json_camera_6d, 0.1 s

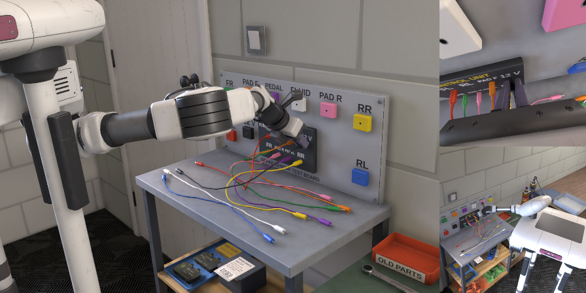R 235 -10 1271, 61 48 63, 61 23 -76, 11. Camera 572, -7 -94 -34
{"arm": {"position": [0.235, -0.010, 1.271], "rotation": [0.505, -0.850, 0.153, 0.612, 0.227, -0.757], "gripper": 0.011}}

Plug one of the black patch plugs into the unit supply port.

{"arm": {"position": [0.234, -0.010, 1.270], "rotation": [0.505, -0.850, 0.153, 0.612, 0.227, -0.757], "gripper": 0.024}}
